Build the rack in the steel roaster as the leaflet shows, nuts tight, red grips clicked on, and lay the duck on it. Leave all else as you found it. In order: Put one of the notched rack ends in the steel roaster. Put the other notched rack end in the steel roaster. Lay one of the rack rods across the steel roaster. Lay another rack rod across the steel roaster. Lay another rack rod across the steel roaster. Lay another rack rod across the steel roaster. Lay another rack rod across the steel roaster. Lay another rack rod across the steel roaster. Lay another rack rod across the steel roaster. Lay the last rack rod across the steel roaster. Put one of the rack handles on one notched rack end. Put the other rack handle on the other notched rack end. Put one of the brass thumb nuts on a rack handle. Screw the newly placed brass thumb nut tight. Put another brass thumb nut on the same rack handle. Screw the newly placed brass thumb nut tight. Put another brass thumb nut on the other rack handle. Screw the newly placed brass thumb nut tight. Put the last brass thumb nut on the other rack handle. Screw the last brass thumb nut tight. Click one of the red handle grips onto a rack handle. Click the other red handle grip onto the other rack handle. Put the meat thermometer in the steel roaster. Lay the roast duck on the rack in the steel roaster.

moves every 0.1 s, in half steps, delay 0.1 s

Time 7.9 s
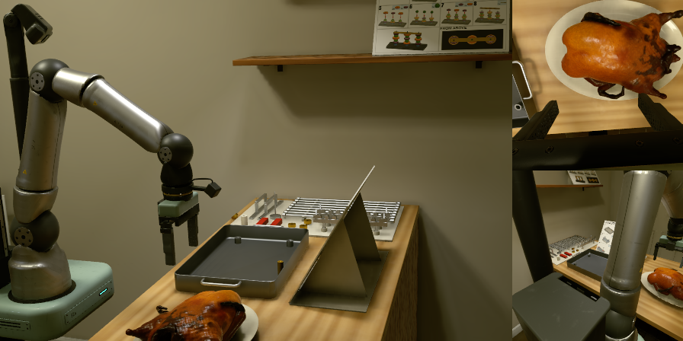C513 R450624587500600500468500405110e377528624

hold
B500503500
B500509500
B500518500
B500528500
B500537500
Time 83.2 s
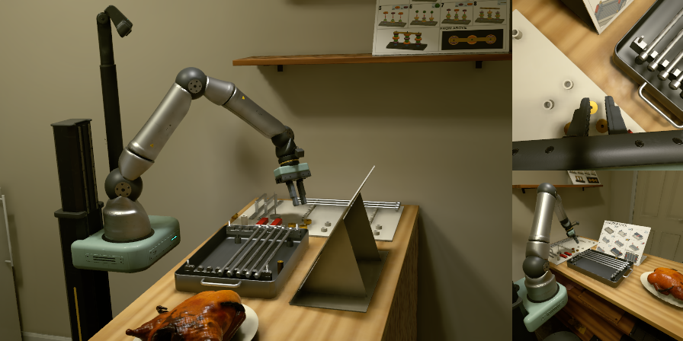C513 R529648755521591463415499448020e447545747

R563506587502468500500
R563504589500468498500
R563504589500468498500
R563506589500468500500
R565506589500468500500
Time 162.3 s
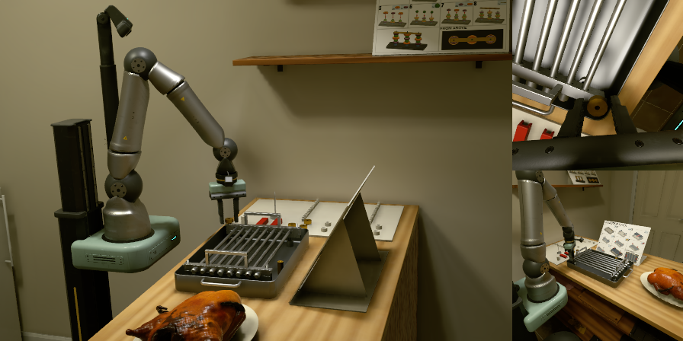C513 R469655737500600500405500470035e410527734

R500500500500394500500
R500500500500394500500
R500500500500392500500
R500500500500392500500
R500500500498394500500
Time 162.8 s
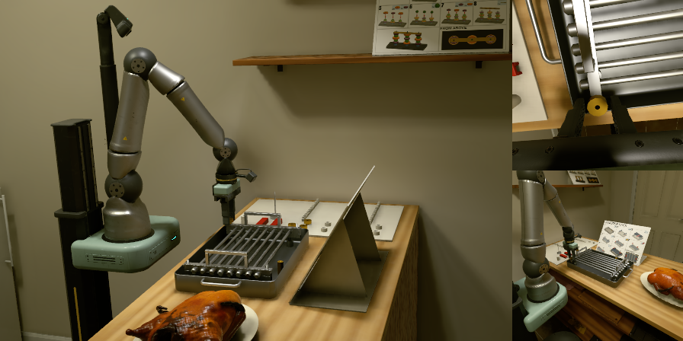C513 R469655737500600500477500403035e410527733

R500500500498394500500
R500500500500394500500
R500500498500394500500
R500500500500392500500
R500500500500392500500
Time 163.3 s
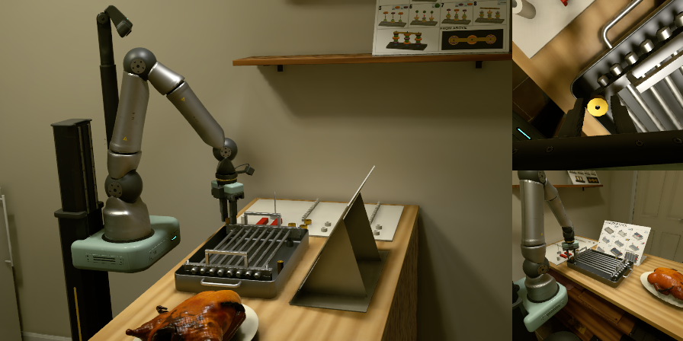C513 R469655737500600500571500430035e410527732

R500500500498394500500
R500500500498394500500e500502486
R500500500500394500500
R500500498500394500500
R500500502500396500500
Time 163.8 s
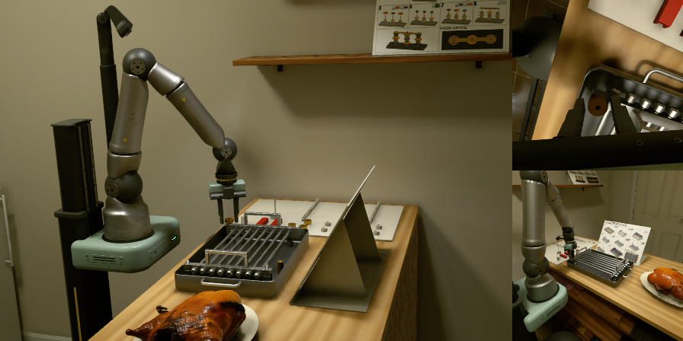C513 R469655737500600500597500525035e410528729

R500500500500414500500
R500500500500436500500
R500500500500466500500
R500500500500490500500
hold
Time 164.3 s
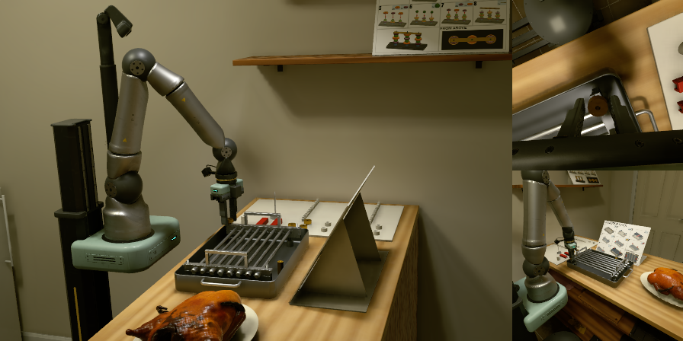C513 R469655737500600500558500582035e410528728

R500500500500500500465
hold
R500502500
hold
R500502500500504500500
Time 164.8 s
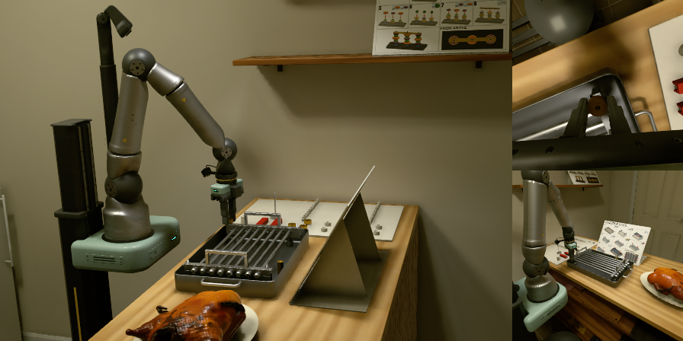C513 R469655737501600500557500582025e410528728

R500502500500526500500
R500502500500552500500
R500502500500578500500
R500502500500598500500
R500502500500606500500
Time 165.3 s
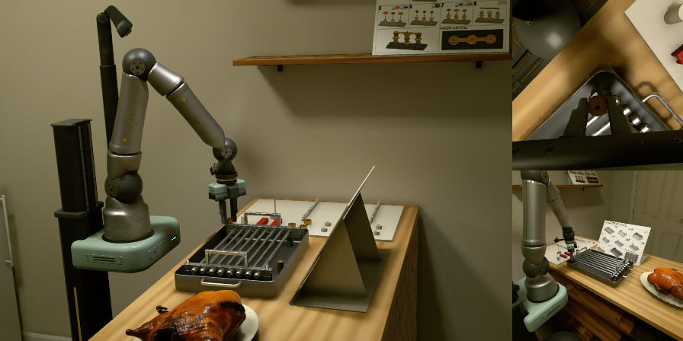C513 R469655737500600500588500548025e410528729

R500502500500608500500
R500502500500610500500
R500502500500608500500
R500502500500608500500
R500502500500610500500
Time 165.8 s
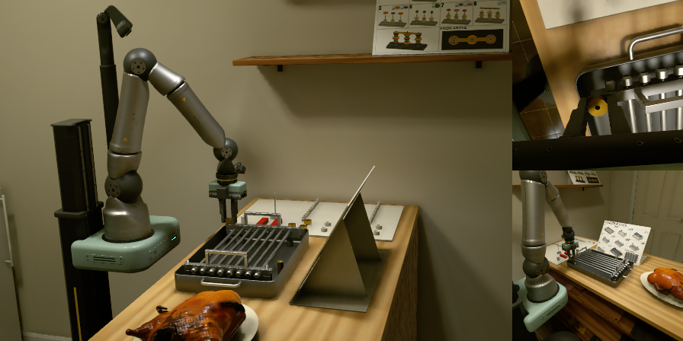C513 R470655737499600500586500450025e411528731

R500502500500608500500
R500502500498608500500
R500502500498608500500
R498502500500608498500
R498502500500608498500
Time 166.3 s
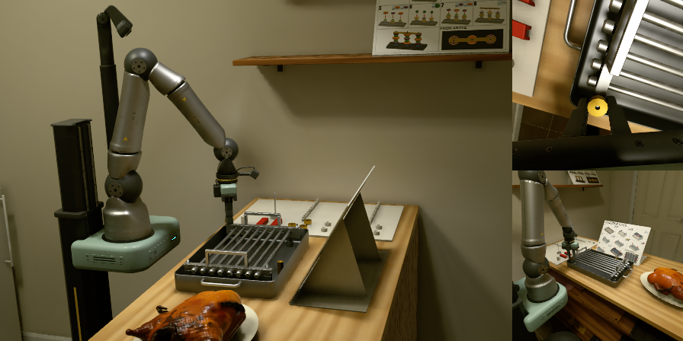C513 R470655737499600500501500400025e411528732

R500502500500606500500
R500502500500606502500
R500500500502608500500
R500500500502608500500
R500500500500606500500
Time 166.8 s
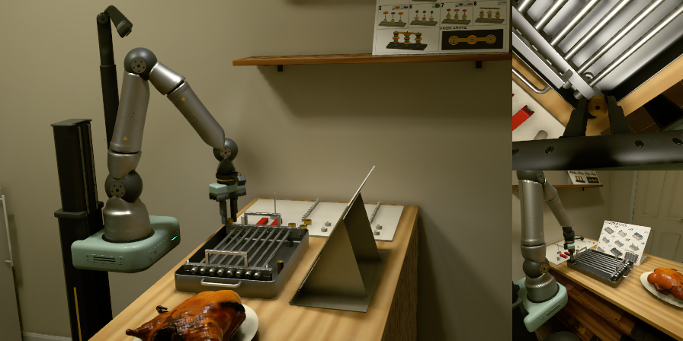C513 R470655737500600501415500448025e410527734

R500500502500608500500
R500500500500608500500
R500500500500606500500
R500500500500606500500
R500500500500608500500
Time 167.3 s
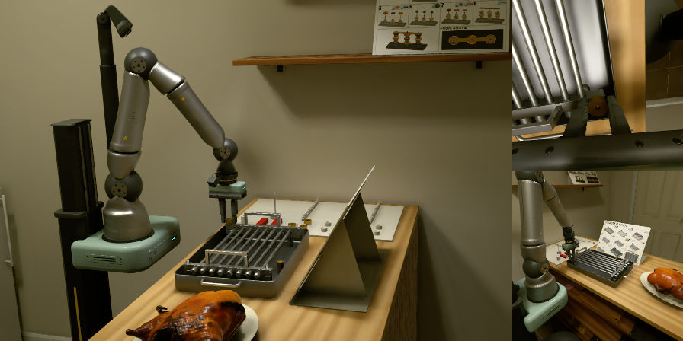C513 R469655737500600500411500546025e410527735

R500500500500604500500
R500500500500586500500
R500500500500564500500
R500500500500534500500
R500500500500510500500
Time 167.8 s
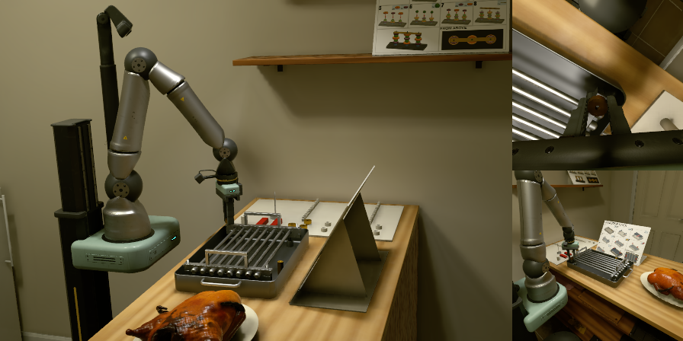C513 R469655737500600500468500595025e410527736

hold
hold
R500500500500500500510
hold
hold
hold
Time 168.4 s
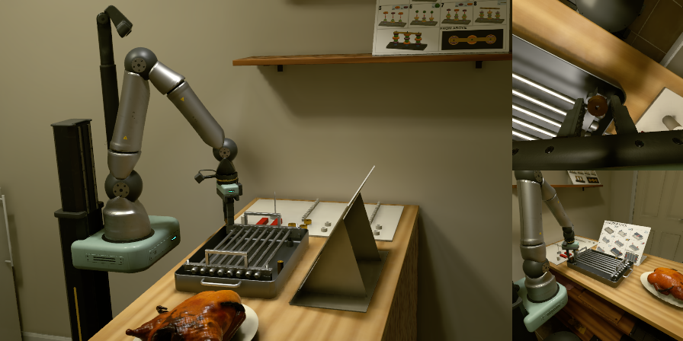C513 R469655737500600500473500596035e410527736

R500500500500486500500
R500500500500462500500
R500500500500436500500
R500500500500412500500
R500500500500398500500
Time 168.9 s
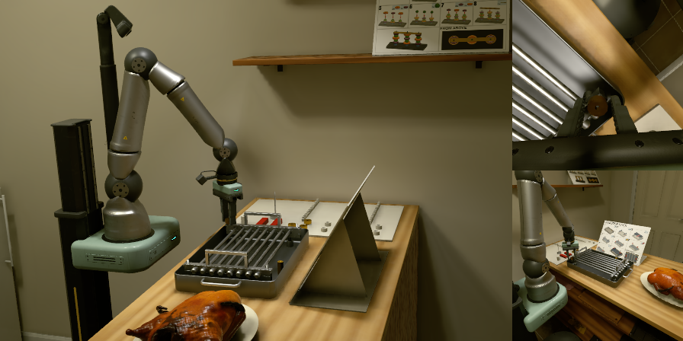C513 R469655737500600500439500580035e410527736

R500500500500394500500
R500500500500394500500
R500500500500394500500
R500500500500392500500
R500500500500392500500
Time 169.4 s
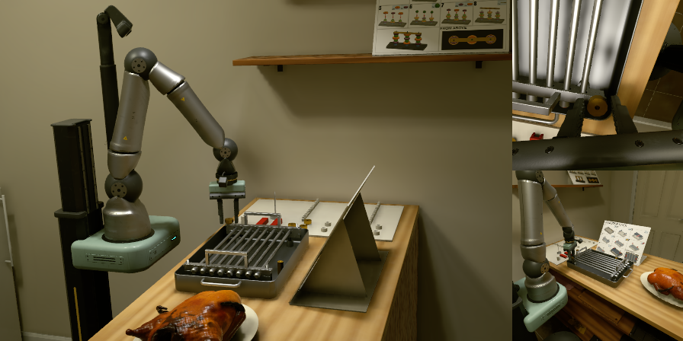C513 R469655737500600500400500490035e410527735

R500500500500394500500
R500500500500394500500
R500500500500394500500
R500500500500394500500
R500500500500392500500
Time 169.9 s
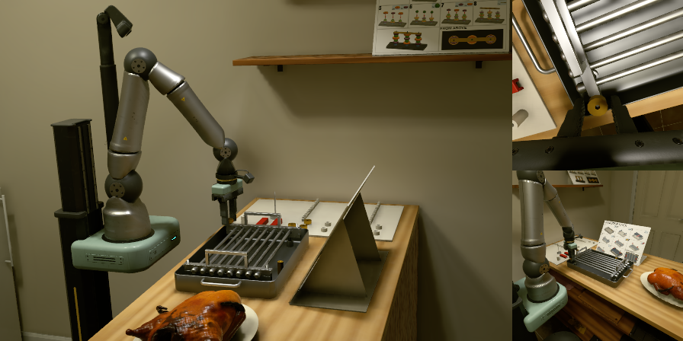C513 R469655737500600500457500410035e410527734

R500500500500392500500
R500500500500394500500
R500500500500394500500
R500500500498394500500
R500500500498394500500
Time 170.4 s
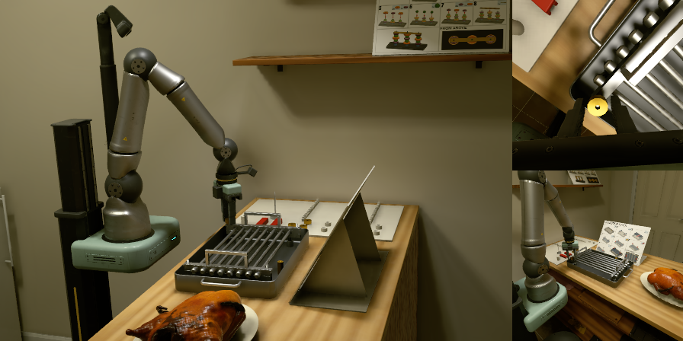C513 R469655737500600500556500417035e410527732

R500500500500392500500
R500500500500394500500
R500500500500394500500
R500500500500392500500
R500500498500394500500e500502486
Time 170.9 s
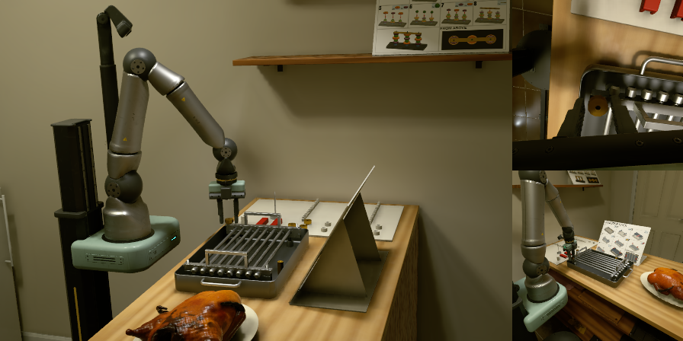C513 R469655737500600500600500494035e410527731

R500502500500394500500
R500500500500404500500
R500500500500424500500
R500500500500452500500
R500500500500478500500
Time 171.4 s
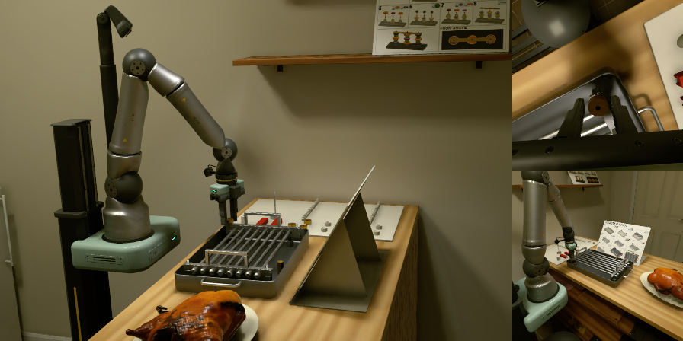C513 R469655737500600500562500579035e410528728

hold
R500500500
R500500500500502500465
R500502500
hold
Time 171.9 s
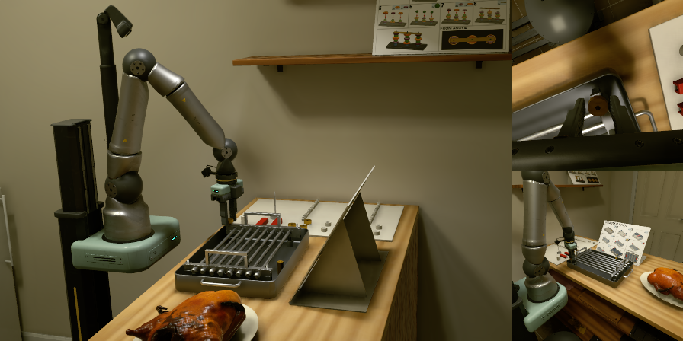C513 R469655737500600500557500582025e410528728

hold
R500502500500514500500
R500502500500538500500
R500502500500564500500
R500502500500590500500
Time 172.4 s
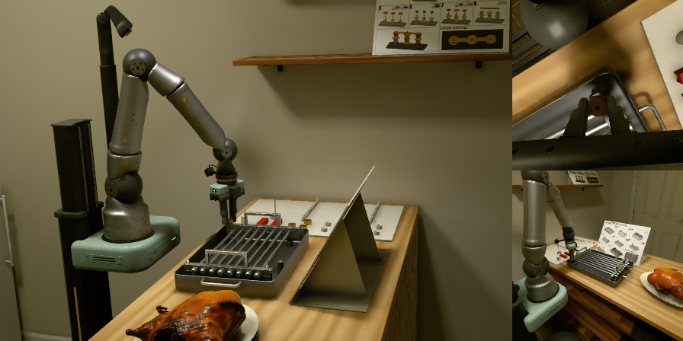C513 R469655737500600500572500569025e411528728

R500502500500604500500
R500502500500608500500
R500502500500608500500
R500502500500608500500
R500502500500608500500
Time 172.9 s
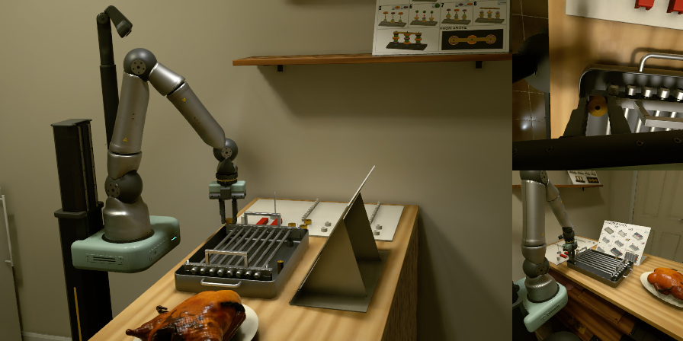C513 R469655737500600500598500478025e411528730

R500502500498608500500
R500502500498608500500
R500502500500608498500
R500502500500608498500
R500500500500606500500
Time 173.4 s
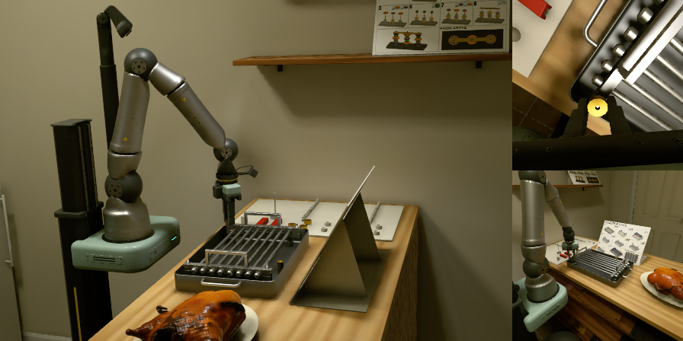C513 R470655737500600500531500405025e411528732

R498500500500606500500
R498500500500608500500
R500500500500608500500
R500500500500606500500
R500500500500606500500
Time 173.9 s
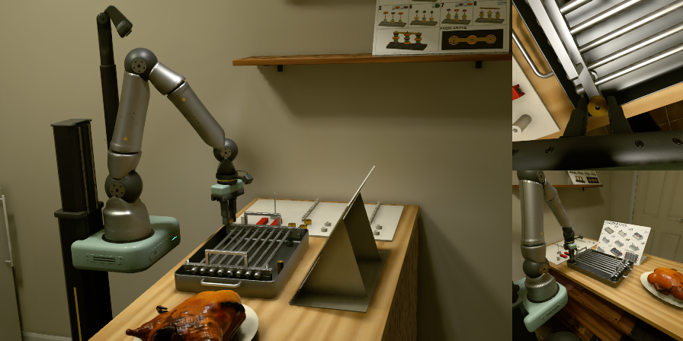C513 R470655737500600500434500425025e411528734

R500500500500606500500
R500500500500606500500
R500500500500606500500
R500500500500608500500
R500500500500608500500
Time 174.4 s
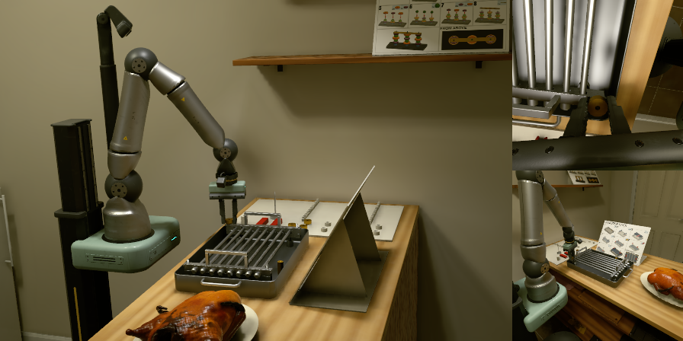C513 R469655737500600500401500517025e411528735

R500500500500606500500
R500500500500606500500
R500500500500596500500
R500500500500576500500
R500500500500550500500
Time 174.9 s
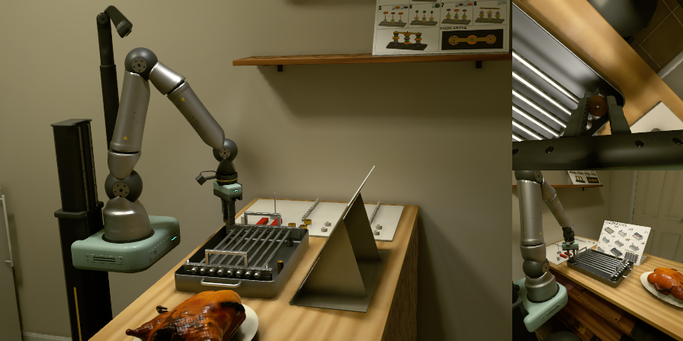C513 R469655737500600500458500591025e411527736

R500500500500522500500
hold
hold
R500500500500500500510
hold
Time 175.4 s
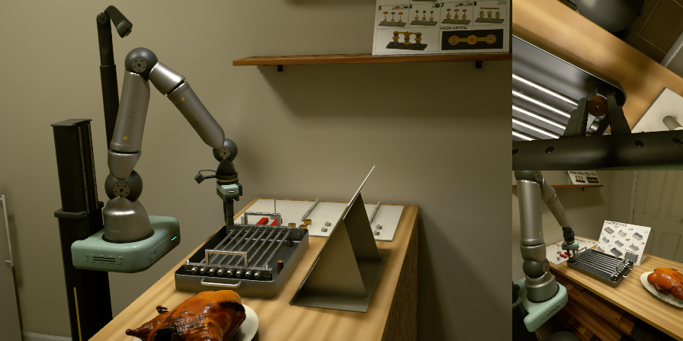C513 R469655737500600500473500596028e411527736

hold
hold
R500500500500494500500
R500500500500474500500
R500500500500450500500
R500500500500424500500
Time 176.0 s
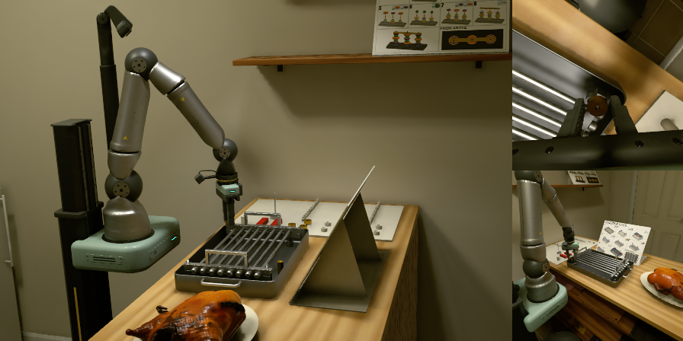C513 R469655737500600500464500593035e411527736

R500500500500402500500
R500500500500394500500
R500500500500394500500
R500500500500394500500
R500500500500394500500
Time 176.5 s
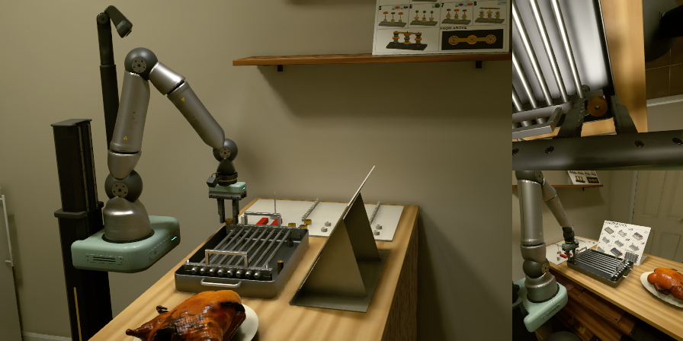C513 R469655737500600500408500540035e411527735

R500500500500392500500
R500500500500392500500
R500500500500394500500
R500500500500394500500
R500500500500394500500
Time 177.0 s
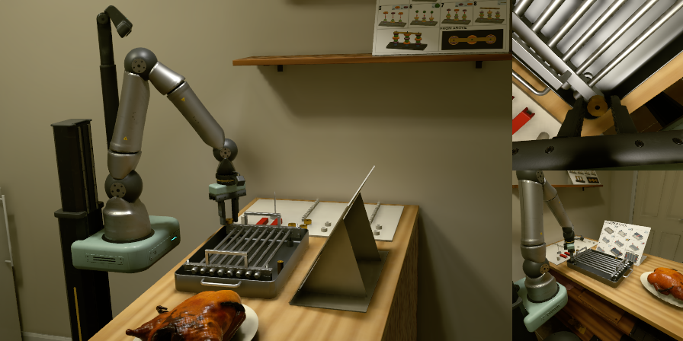C513 R469655737500600500425500434035e411527734

R500500500500394500500
R500500500500392500500
R500500500500392500500
R500500500498394500500
R500500500498394500500
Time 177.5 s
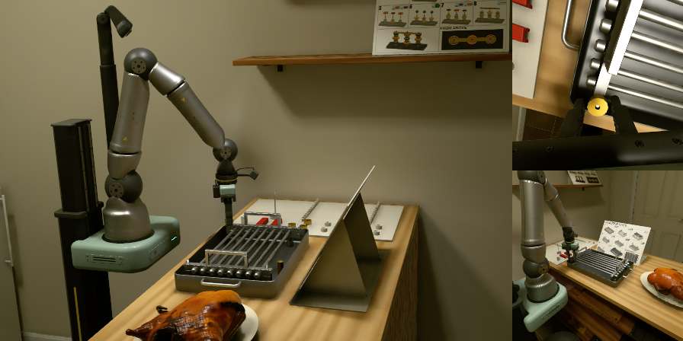C513 R469655737500600500518500402035e411528733

R500500500500394500500
R500500500500394500500
R500500500500394500500
R500500500500394500500
R500500500500394500500e502500486
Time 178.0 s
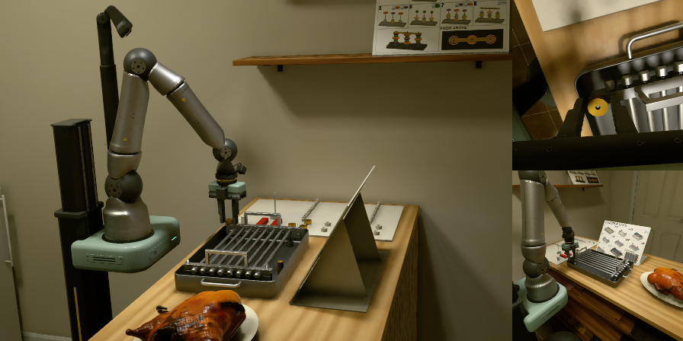C513 R469655737500600500589500455035e410528731

R500500500498392500500
R500500498498392500500
R500500500500396500500
R500500500500414500500
R500500500500438500500
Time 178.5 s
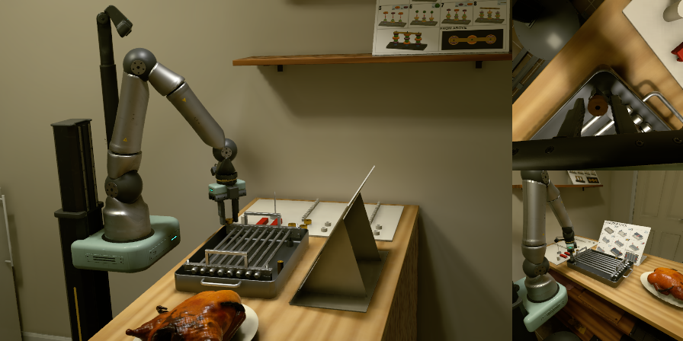C513 R469655737500600499585500553035e411528729

R500500500500466500500
hold
hold
R500500500500500500465
hold
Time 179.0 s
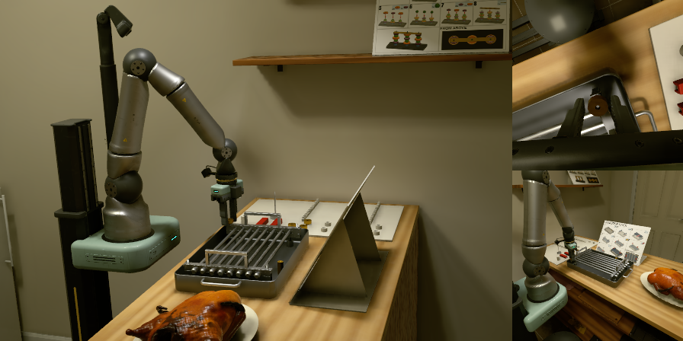C513 R469655737500600500557500582035e411528728

R500502500
hold
R500502500500504500500
R500502500500526500500
R500502500500550500500
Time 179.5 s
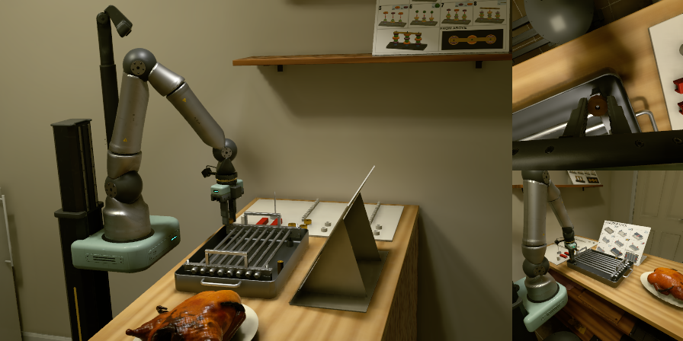C513 R470655737500600500560500580026e411528728

R500502500500576500500
R500502500500596500500
R500502500500604500500
R500502500500606500500
R500502500500604500500
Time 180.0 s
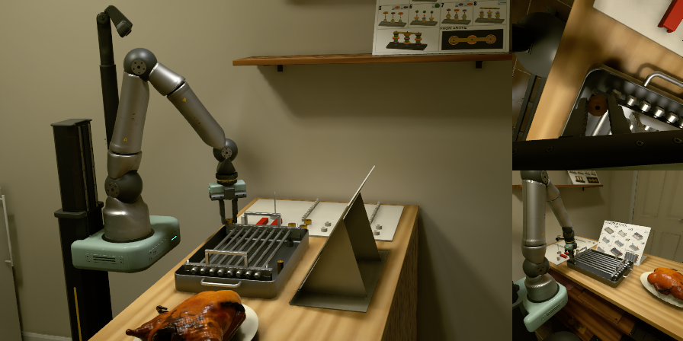C513 R469655737500600500599500511026e411528730

R500502500500604498500
R500502500500606498500
R500502500500606500500
R500502500500604500500
R500502500500604500500
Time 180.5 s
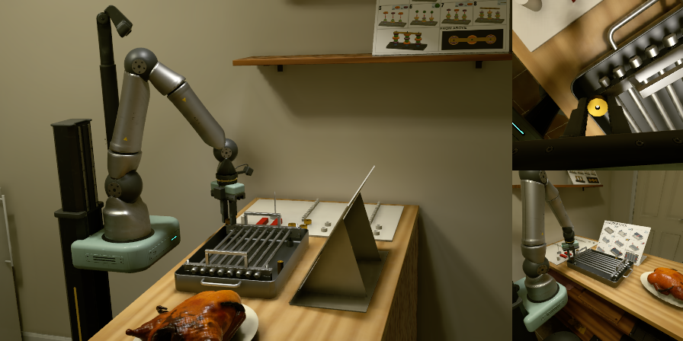C513 R469655737500600500563500422026e411527731

R500502500500604500500
R500502500500604500500
R500500500500604500500
R500500500500604500500
R500500500500604500500
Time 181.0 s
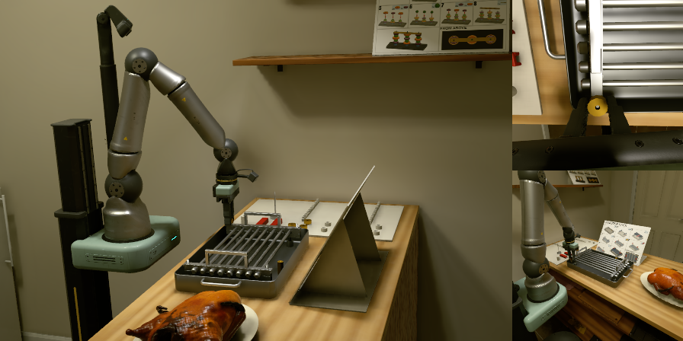C513 R469655737499600500469500405026e411527733

R500500500500604500500
R500500500500604500500
R500500500500604500500
R500500500500604500500
R500500500500600500500
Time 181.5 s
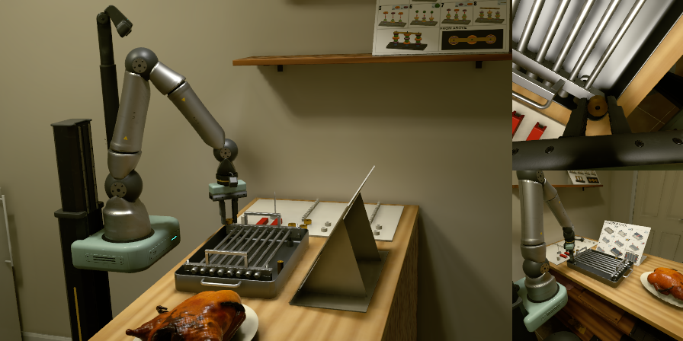C513 R470655737500600501403500475026e411527734

R500500500500584500500
R500500500500564500500
R500500500500538500500
hold
R500500500500504500500
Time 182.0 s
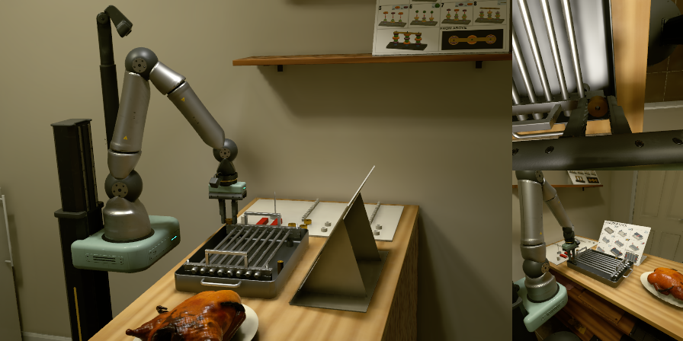C513 R470655737500600501405500532026e411527735

hold
R500500500500504500500
R500500500500516500500
R500500500500530500500
R500500500500544500500
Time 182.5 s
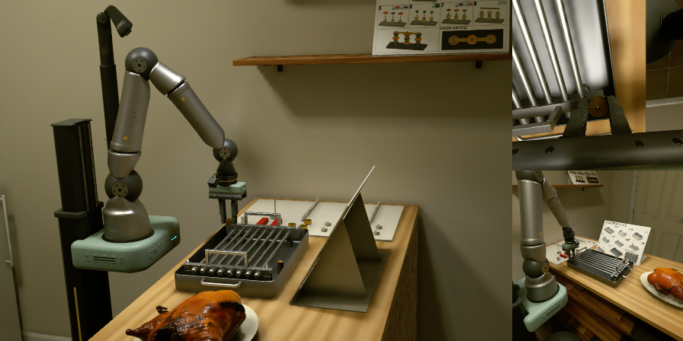C513 R470655737500600501408500539026e411527735

R500500500500554500500
R500500500500558500500
R500500500500558500500
R500500500500550500500
R500500500500538500500
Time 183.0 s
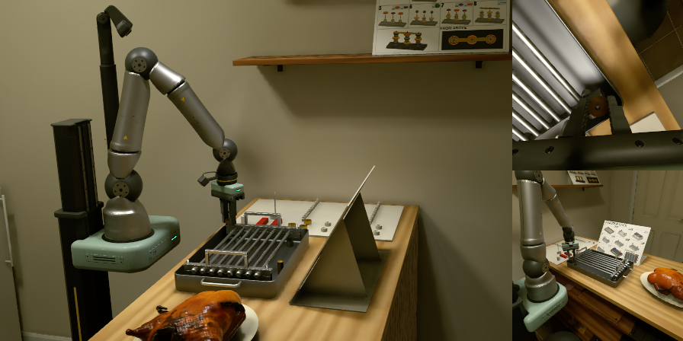C513 R469655737500600501438500578026e411527736

R500500498500520500500
hold
hold
R500500500500500500512
hold
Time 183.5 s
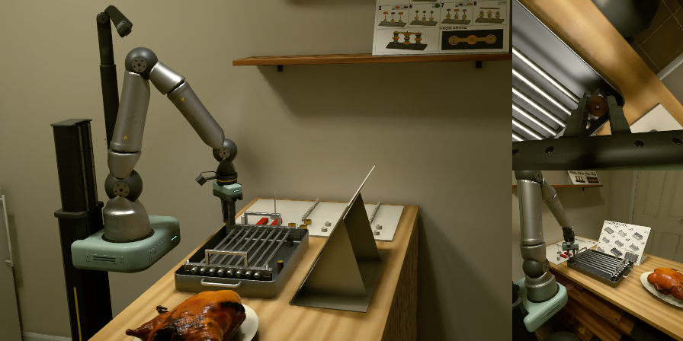C513 R469655737500600501448500586030e411527736

hold
hold
R500496500
R502474502
R502454511500496500505
R506464537500472500500
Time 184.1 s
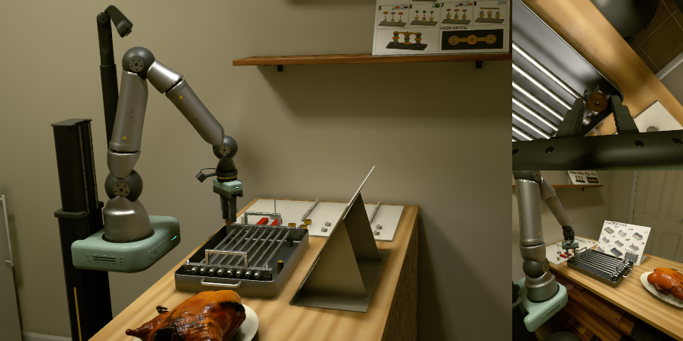C513 R470653737500600501448500586037e408527736

R516488567498448500500
R521504584498436500500
R521510586500430502500
R532512578502430500500
R548514568502432500500
